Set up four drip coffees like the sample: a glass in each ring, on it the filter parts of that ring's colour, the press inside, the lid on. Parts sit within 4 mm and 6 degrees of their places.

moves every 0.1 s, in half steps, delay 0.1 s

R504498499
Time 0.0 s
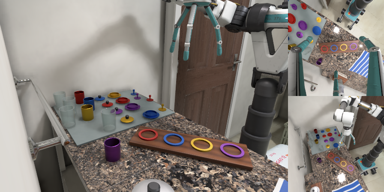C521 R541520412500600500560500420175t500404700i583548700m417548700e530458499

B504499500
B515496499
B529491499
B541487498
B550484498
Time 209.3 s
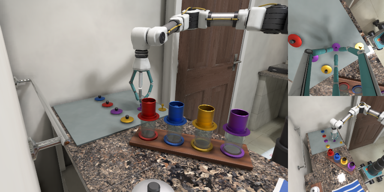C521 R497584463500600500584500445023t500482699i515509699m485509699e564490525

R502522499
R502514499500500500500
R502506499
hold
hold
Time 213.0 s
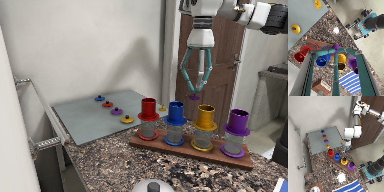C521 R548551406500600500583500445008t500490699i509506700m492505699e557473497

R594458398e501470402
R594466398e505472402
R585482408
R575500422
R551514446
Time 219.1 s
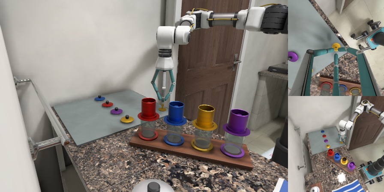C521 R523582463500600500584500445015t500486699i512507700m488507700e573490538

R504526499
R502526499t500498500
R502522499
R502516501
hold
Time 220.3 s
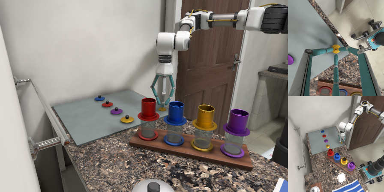C521 R524588462500600500584500445021t500483699i514508700m486509700e572492537

Rt500505500i495497500m505497500
Rt500505500i495497500
Rt500501500i499499500m501500500
Rt500504498i494496497m506497497
Rt500508496i489493494m511494495
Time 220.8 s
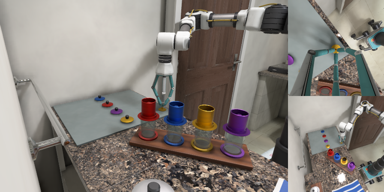C521 R524588462500600500584500445010t500489700i509505701m490506700e572492537

Rt500511496i485492493m514491494
Rt500511496
R502490499
R502478499
R509460484m514492494
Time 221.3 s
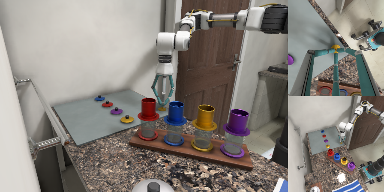C521 R524588462500600500584500445007t500490699i508505699m491505699e572492537

R517442461
R528430431e480474467
R535424406
R540422389
R545422382
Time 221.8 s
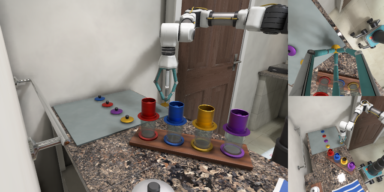C521 R527577453500600500583500445007t500490699i508505699m491505699e569488533

R545424380
R546424378e463460412
R546426378
R546426376
R548428377
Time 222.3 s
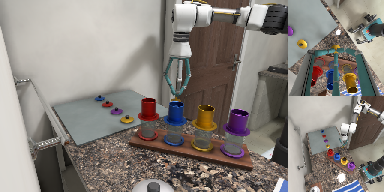C521 R535562429500600500584500445007t500490699i508505699m491505699e561480516

R548428377e480456396
R548430377
R547434374
R548448378
R543468387e498478398
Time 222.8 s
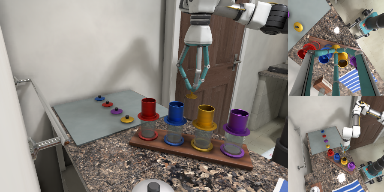C521 R544548403500600500583501445007t500490699i508505699m491505699e557471493

R536488411t500510497m513491494
R525506441
R513516468
R505518489
R503514497
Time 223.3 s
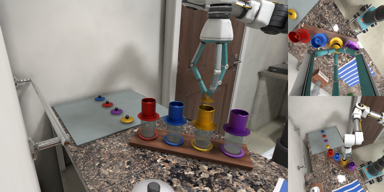C521 R550546386500600500584500445007t500490699i508505699m491505699e556469477

hold
hold
hold
hold
R504512501
R506524502
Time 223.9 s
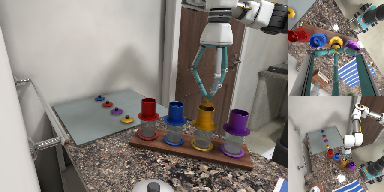C521 R550548385500600500584500445007t500490699i508505699m491505699e556470477

R506536502
R504536499
R504532499
R504526499
R504518499
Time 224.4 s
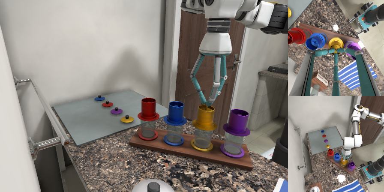C521 R550554386500600500583500445007t500490699i508505699m491505699e555473477

R504512501
hold
hold
R502498499
hold
hold
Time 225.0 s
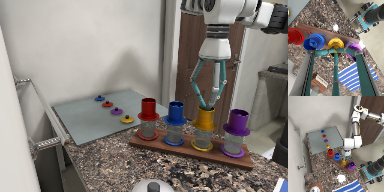C521 R550557386500600500584500445007t500490699i508505699m491505699e555475477

Rt500505498i493496497m507495497
Rt500499500i500500501m500500501
Ri501500500m499500500
Rt500499500i501501500m499501500
Rt500499500i501501499m499501499
hold
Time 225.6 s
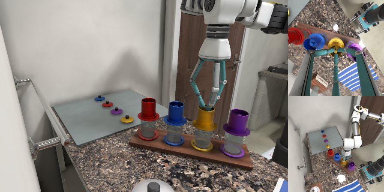C521 R550557386500600500584500445011t500488699i509505700m489506700e555475477

R504492499e501492502
R504480499i502501500
R495466511
R478456531t500499500m499500500
R456464560
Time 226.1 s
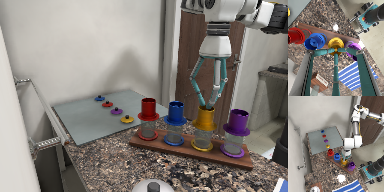C521 R550555386500600500584500445013t500487699i511507699m489506699e555473477

R438486586
R424510603e502518592
R418528610e505522591
R416536611
R418542610
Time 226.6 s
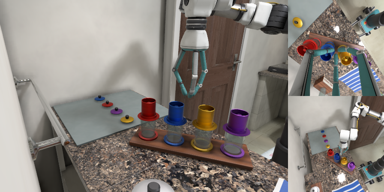C521 R537553402500600500584500445015t500486699i512507699m488506699e556474493

R418544610
R418546610e514528573
R420546610
R418544610
R418546610
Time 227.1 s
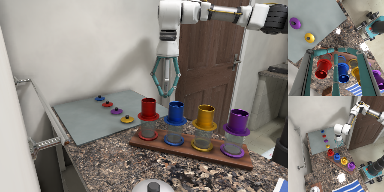C521 R520563425500600500584500445015t500486699i512507699m488506699e558480509

R419548608
R424548603e511524534
R434546591e509518526
R448542572
R467536549
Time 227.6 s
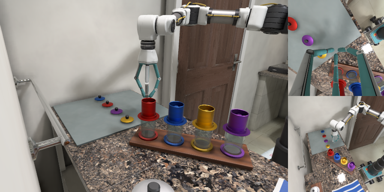C521 R503573447500600500584500445015t500486699i512507699m488506699e561485518

R482524528
hold
hold
hold
hold
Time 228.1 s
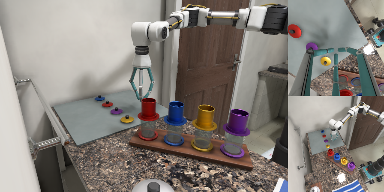C521 R498578454500600500584500445015t500486699i512507699m488506699e562487519

B501499500
B507495500
B519486500
B531476500
B539469500
B541467500
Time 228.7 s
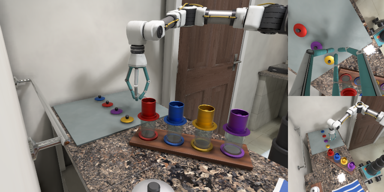C521 R490577453499600500584501445015t500486699i512507699m488506699e553487519

B539470499
B531477500
B519487500
hold
hold
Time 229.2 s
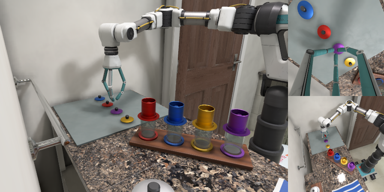C521 R464580456501600499583499445015t500486699i512507699m488506699e530487521

hold
hold
hold
hold
hold
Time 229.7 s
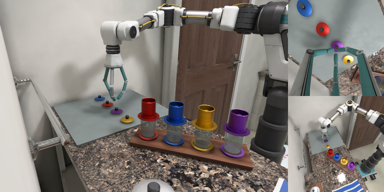C521 R467578454500600500584501445015t500486699i512507699m488506699e530487519

hold
hold
hold
R498498508t500498500i502501500m498502500
R489502522t500494500i506503500m495504500
